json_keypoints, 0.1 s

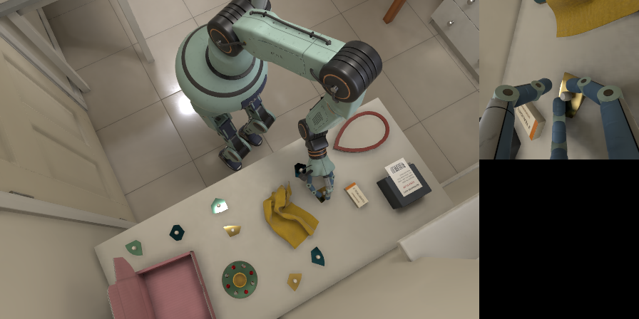R 479 -126 785, 67 -42 -61, -51 34 -79, 22, tips 0 -19 147, 17 9 147, -16 9 147. Base. Camera 365 -456 1933, -16 20 -97, 78 63 0
{"arm": {"points": [399.0, -75.9, 858.6, 490.1, -133.5, 801.8, 468.6, -119.3, 768.5], "thumb": [0.0, -19.3, 146.9], "index": [16.6, 9.5, 146.6], "middle": [-16.2, 9.4, 146.7]}, "base": [0.0, 0.0, 0.000]}

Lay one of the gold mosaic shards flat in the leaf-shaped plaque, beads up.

{"arm": {"points": [398.3, -75.0, 858.7, 489.5, -132.5, 801.9, 468.0, -118.3, 768.6], "thumb": [0.0, -18.7, 146.3], "index": [16.4, 10.0, 146.8], "middle": [-16.4, 9.6, 146.8]}, "base": [-0.1, 0.0, 0.000]}
